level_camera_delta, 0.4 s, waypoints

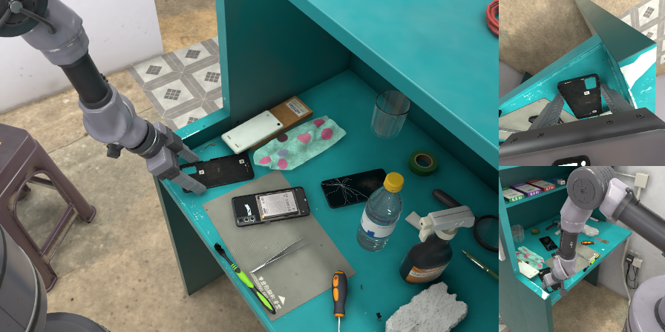R -127 893 647, 51 85 13, -24 0 97, 77. Camera 911, 0 80 60, 100 1 0

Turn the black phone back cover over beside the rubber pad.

R496498495500500500497
